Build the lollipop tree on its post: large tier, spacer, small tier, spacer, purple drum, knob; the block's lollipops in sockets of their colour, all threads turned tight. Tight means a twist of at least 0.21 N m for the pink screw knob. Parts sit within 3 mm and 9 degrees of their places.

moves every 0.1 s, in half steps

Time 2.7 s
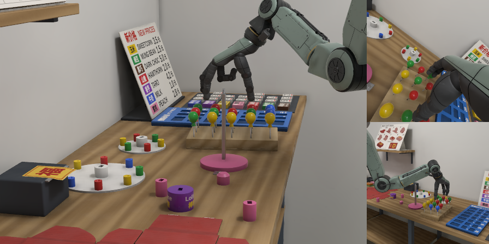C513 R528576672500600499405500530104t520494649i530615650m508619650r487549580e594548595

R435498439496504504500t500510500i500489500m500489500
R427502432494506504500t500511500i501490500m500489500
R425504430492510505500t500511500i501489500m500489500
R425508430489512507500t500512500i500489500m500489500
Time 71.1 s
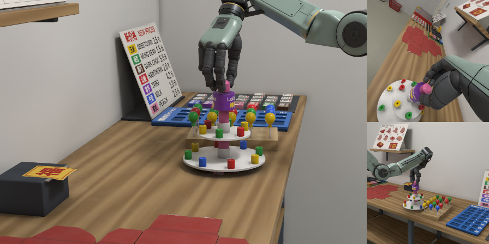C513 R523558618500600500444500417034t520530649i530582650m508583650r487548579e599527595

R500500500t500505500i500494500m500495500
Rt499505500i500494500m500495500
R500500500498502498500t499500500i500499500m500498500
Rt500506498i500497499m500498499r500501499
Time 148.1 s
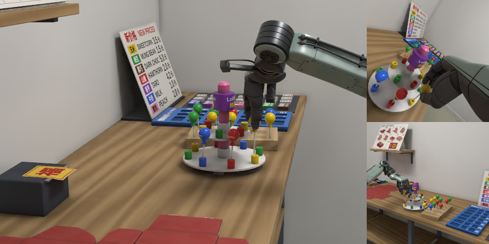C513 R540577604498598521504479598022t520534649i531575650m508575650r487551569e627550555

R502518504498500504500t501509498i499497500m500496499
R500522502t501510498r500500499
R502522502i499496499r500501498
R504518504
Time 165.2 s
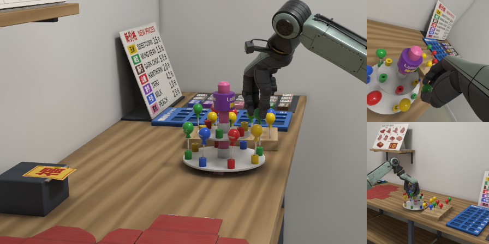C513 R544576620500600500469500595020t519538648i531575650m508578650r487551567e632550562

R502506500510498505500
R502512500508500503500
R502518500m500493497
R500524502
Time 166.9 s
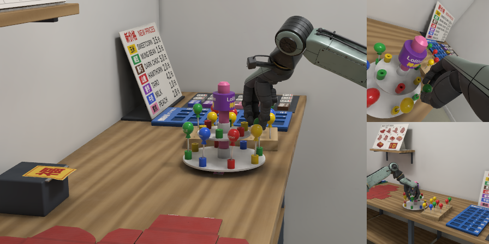C513 R544584622498600505468494595023t519536648i531576649m508580650r487551567e636551560

R500496500t500497500i500504500m500503500
R500484500t500492500i500509500m500507500r500499503
R500468502t500489500i500511500m500510500r500497507
R493456510t500490500i500509500m500507500r500497508
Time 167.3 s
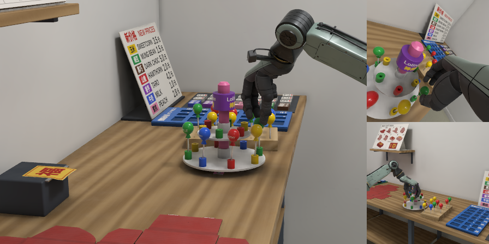C513 R544579622498600505469494595041t519527648i531586649m508588650r487549572e635551560

R484450521498500498500r500498508
R467460542r500500506
R451476560498500498500
R442488576496500498500
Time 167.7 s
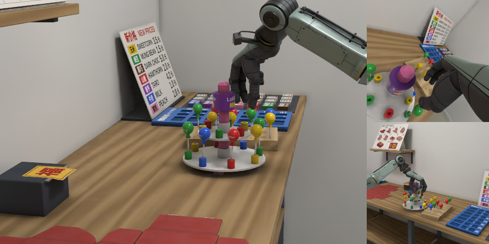C513 R536571633499600504468496595047t519523648i531589649m508590650r487548579e624548567

R435498583496500500500
R435506583496500500500
R438512579
R444516570500500500500
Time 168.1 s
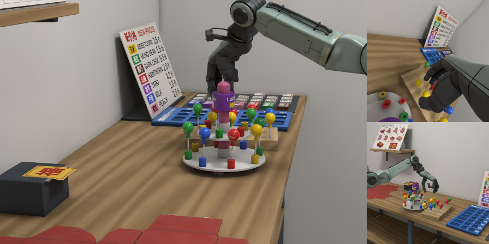C513 R522573651501600500468500595047t519523648i531589649m508590650r487548579e608539579

R456522555500500502500
R473524532
R491522513
R500514504
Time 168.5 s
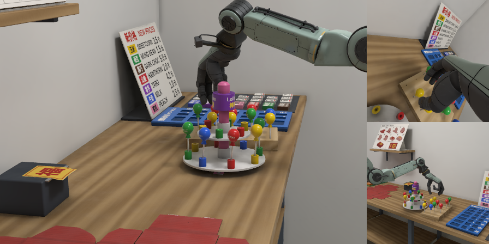C513 R517578657500600500468500595047t519523648i531589649m508590650r487548579e603534585

R500506500
hold
hold
R500510500500502500500t501501500i500499500m500498500
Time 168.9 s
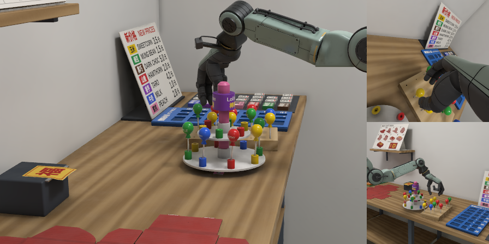C513 R517578657500600500468500595047t519523648i531589649m508590650r487548579e603535584

R500520500t501505500i500496500m500495500
R500530500t500508500i500492500m500492500
R500534500t500510500i500490500m501490500
R500530500t500509500i500490500m501490500
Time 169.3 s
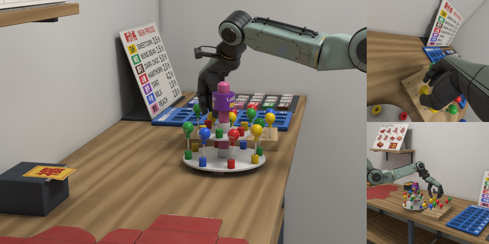C513 R517585657500600500469500595029t519532648i531580650m508580650r487548579e603535584

R500520500t500507500i500496500m500495500
R500510500t500501500i500497500m500496500
Rt500502499m500497499
R500502500500500498500t501514496i499493498m499492497r500500497
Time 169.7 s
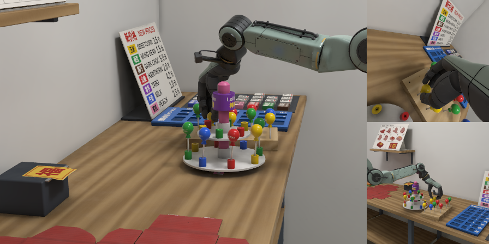C513 R517587657500600500469500595023t520534648i531576650m508576650r487548579e603535584

Rt503526491i498488496m499488494r500500496
R500500500t502524492m499488495
Ri498489497r500500497
R500494500t501515496i499492498m500491497r500500497
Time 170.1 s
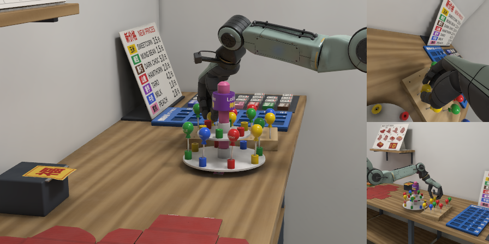C513 R517587657501600500469500595019t520537647i530575649m508575649r487549575e603535584

R500488500t501512497i499493498m500492497r500500497
R500476500t501511497i499494498r500501497
R500468500t501510498m500493498r500501497
R500466500i499496499m500494498r500501497
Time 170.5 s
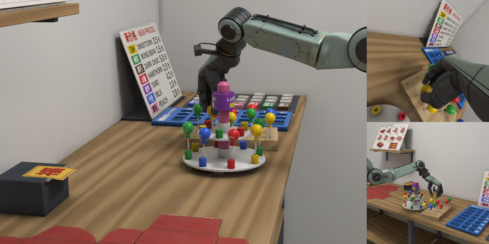C513 R517581657500600500469500595020t520535648i531574649m508575649r487549571e603535584

R500468500t500510498m500495498r500501497
R500480500t500510497
Rt500509498m500495498r500501498
Rt500508498i500497499r500502499
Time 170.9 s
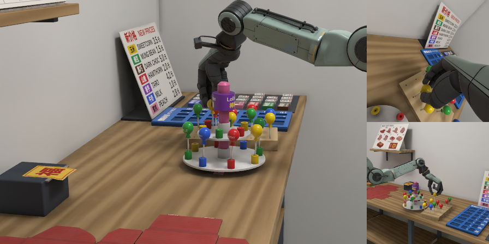C513 R517578657501600500469500595021t519536648i530575649m508576650r487551568e602534585

hold
R498498498
R495494488i499497499
R488488475
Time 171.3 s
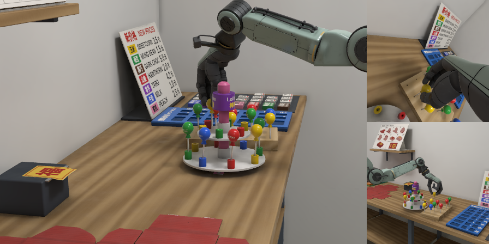C513 R516577656501600500469500595021t519535648i531575649m508576650r487552568e602534584

R477486454
R469484433t501509497i499496499
R464482421t501510497
R462484419t501511497i499495499m500494498
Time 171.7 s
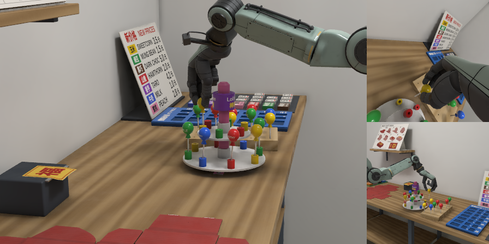C513 R509573641500600500469500595021t519536648i530575649m508576650r487552568e599534579

R467496433t501513497i499494499m500493498
R476508452t501515496i499493498m500492497
R488516473
R497520490t501514496
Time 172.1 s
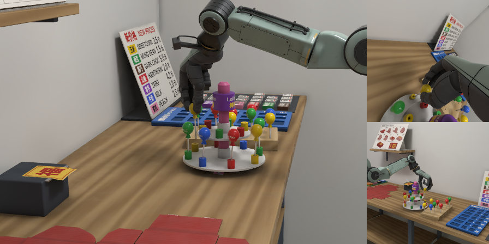C513 R505575631501600500469500595020t519536648i531574650m508576650r487552568e597534574

R498514498t501513497i499495498m499493497
Rt501512497
hold
hold
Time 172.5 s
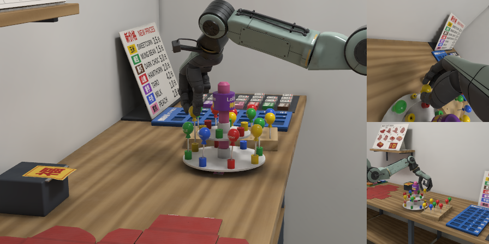C513 R504577631501600500469500595020t519536648i530574649m508575649r487552568e597534574

R504504502500500504500
R504510506502500506500
R504516504502500504500
R502520502
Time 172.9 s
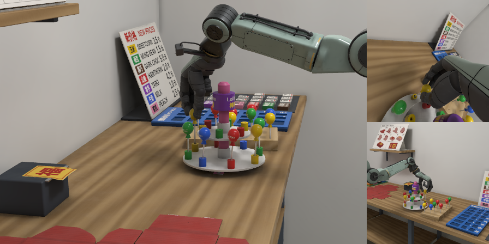C513 R505579632498600501469499595020t519536648i530574649m508575649r487552568e599535574

R500522498
R496520496
R494514496
R494508496
